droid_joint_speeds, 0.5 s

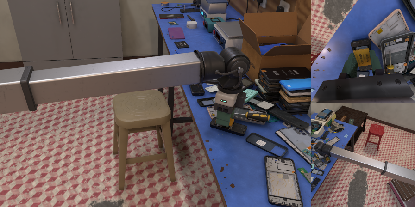R joints -49 93 401 405 0 -93 38, 819 1018 36, 0 0 -100, -19 98 0, 33. Camera 1132 285 583, -52 66 -54, 78 62 0

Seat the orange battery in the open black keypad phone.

[0.00, -0.01, -0.001, -0.001, 0.00, 0.01, 0.00, 0.72]
